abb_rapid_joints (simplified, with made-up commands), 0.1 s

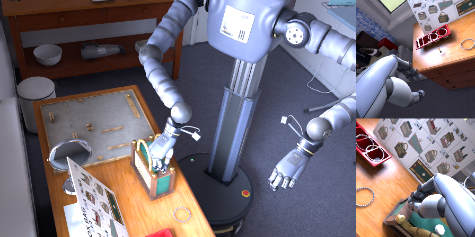R joints 52 5 -78 71 20 -74 84, 578 47 160, -5 11 -99, 97 -21 -8, 0, tips 17 45 124, 24 53 125, 6 50 125, -10 42 58, -22 41 52. L joints 0 88 -23 112 63 -34 24, 460 421 272, 0 0 -100, -98 17 -1, 21, tips 15 -29 125, 24 -65 125, 6 -65 125, -10 -40 66, -21 -39 59. Torso joints 900. Base. Camera 1312 549 1202, -63 -40 -67, -60 79 9
T_ROB_R: MoveAbsJ [51.9,5.3,-77.7,71.4,19.9,-73.7,83.9], v10, fine, tool0;
T_ROB_R: g_MoveTo 0.0;
T_ROB_R: Set_thumb [17.4,45.1,124.0];
T_ROB_R: Set_index [23.7,52.7,125.5];
T_ROB_R: Set_middle [6.2,50.4,125.0];
T_ROB_R: Set_ring [-9.7,42.1,58.0];
T_ROB_R: Set_little [-21.6,41.1,52.5];
T_ROB_L: MoveAbsJ [-0.3,87.9,-22.9,111.9,63.4,-34.0,24.4], v10, fine, tool0;
T_ROB_L: g_MoveTo 20.9;
T_ROB_L: Set_thumb [15.2,-29.1,124.8];
T_ROB_L: Set_index [23.7,-65.1,125.1];
T_ROB_L: Set_middle [6.1,-64.9,125.3];
T_ROB_L: Set_ring [-9.6,-40.2,65.7];
T_ROB_L: Set_little [-21.2,-39.3,59.3];
Set_torso [899.5];
Set_base [0.0,0.0,0.0];

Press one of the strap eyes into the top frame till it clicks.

T_ROB_R: MoveAbsJ [51.8,5.4,-77.7,71.2,19.7,-72.8,83.8], v20, fine, tool0;
T_ROB_R: Set_thumb [16.4,54.6,120.4];
T_ROB_R: Set_index [22.6,48.2,123.7];
T_ROB_R: Set_middle [6.1,46.9,122.9];
T_ROB_R: Set_ring [-10.2,42.6,57.0];
T_ROB_R: Set_little [-21.4,41.6,52.2];
T_ROB_L: MoveAbsJ [-0.3,87.7,-22.8,111.9,63.3,-34.1,24.4], v10, fine, tool0;
T_ROB_L: g_MoveTo 21.2;
T_ROB_L: Set_thumb [15.1,-29.2,124.8];
T_ROB_L: Set_index [23.7,-64.9,125.1];
T_ROB_L: Set_ring [-9.7,-40.2,65.3];
T_ROB_L: Set_little [-21.0,-39.4,59.3];
